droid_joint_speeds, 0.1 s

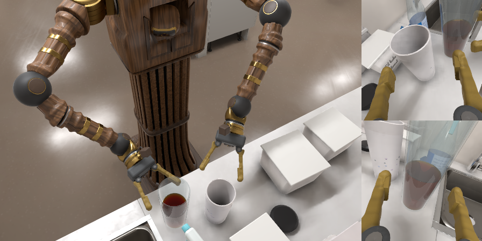R joints 75 51 55 98 -47 50 138, 577 -262 102, 95 24 -22, 25 -97 0, 100. L joints 94 5 47 75 -24 17 139, 621 -87 149, 59 -66 -47, -75 -67 0, 100. Torso joints 593. Camera 922 -396 915, -54 31 -78, 49 87 0

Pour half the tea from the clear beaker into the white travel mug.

[-0.09, -0.26, 0.07, -0.41, -0.04, -0.10, 0.19, 0.00, -0.50, -0.28, 0.51, -0.93, -0.42, -0.44, -0.02, 0.00, 0.000]
